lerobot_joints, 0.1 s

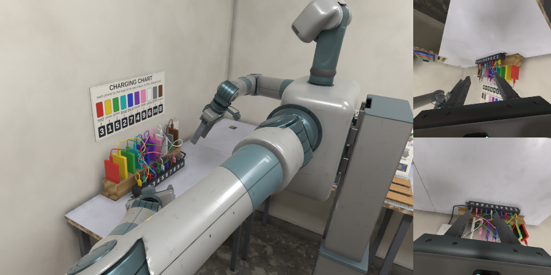R joints 80 41 -82 140 -122 99 -86, 518 -160 226, 46 1 -89, 0 100 0, 70. L joints 61 85 -99 137 -129 0 25, 438 217 191, 48 -79 -39, 75 60 -28, 69. Torso joints 764. Base. Camera -48 805 733, 44 -80 -41, -86 -50 6
{"right_j1.pos": 79.6, "right_j2.pos": 41.4, "right_j3.pos": -82.3, "right_j4.pos": 139.7, "right_j5.pos": -122.2, "right_j6.pos": 98.8, "right_j7.pos": -86.3, "right_grip.pos": 55, "left_j1.pos": 60.7, "left_j2.pos": 84.9, "left_j3.pos": -98.9, "left_j4.pos": 136.7, "left_j5.pos": -129.3, "left_j6.pos": -0.1, "left_j7.pos": 25.5, "left_grip.pos": 54, "t1.pos": 764.4, "forward.pos": 0.0, "left.pos": 0.0, "turn_left.pos": 0.0}

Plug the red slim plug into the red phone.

{"right_j1.pos": 81.6, "right_j2.pos": 43.2, "right_j3.pos": -80.3, "right_j4.pos": 141.7, "right_j5.pos": -116.8, "right_j6.pos": 99.9, "right_j7.pos": -86.1, "right_grip.pos": 55, "left_j1.pos": 60.9, "left_j2.pos": 84.8, "left_j3.pos": -99.0, "left_j4.pos": 136.6, "left_j5.pos": -129.3, "left_j6.pos": 0.0, "left_j7.pos": 25.5, "left_grip.pos": 54, "t1.pos": 764.3, "forward.pos": 0.0, "left.pos": 0.0, "turn_left.pos": 0.0}
